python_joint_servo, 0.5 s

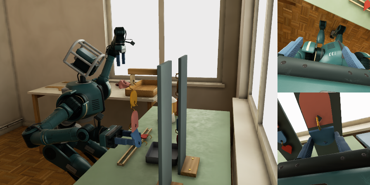R joints 137 104 -125 94 -100 12 0, 514 -621 220, 99 -14 1, -14 -99 1, 57. L joints 167 32 -108 89 155 -115 62, 248 146 411, 0 0 -100, 0 -100 0, 110. Torso joints 175. Base. Camera 719 -1443 599, -21 95 -23, 98 21 -3
right.servo_j([2.392, 1.812, -2.175, 1.638, -1.744, 0.204, 0.000])
right.gripper.move(0.057)
left.servo_j([2.912, 0.553, -1.888, 1.557, 2.712, -2.011, 1.087])
left.gripper.move(0.110)
torso.move(0.175)
base.move(0.000, 0.000, 0.000)

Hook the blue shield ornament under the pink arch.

right.servo_j([2.368, 1.755, -2.099, 1.606, -1.722, 0.438, 0.021])
right.gripper.move(0.045)
